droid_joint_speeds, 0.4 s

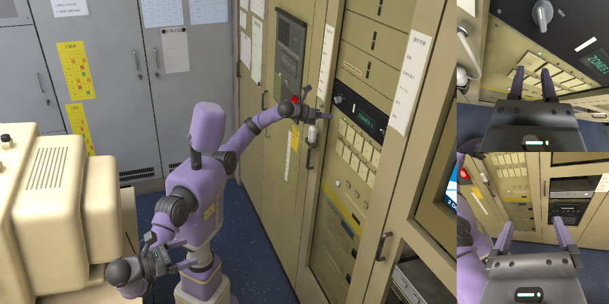R joints 16 59 63 97 -49 103 -26, 227 -334 1324, 55 83 -7, 83 -55 2, 68. L joints 18 98 27 106 -128 81 74, 339 458 1389, 74 62 -28, 67 -60 44, 28. Torso joints 465. Camera 686 -863 2078, -44 72 -54, 86 51 -2

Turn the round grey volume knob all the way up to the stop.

[0.00, 0.00, 0.00, 0.00, 0.00, 0.00, 0.00, 0.00, 0.13, -0.14, 0.08, 0.07, -0.37, -0.05, 0.41, 0.58, 0.000]
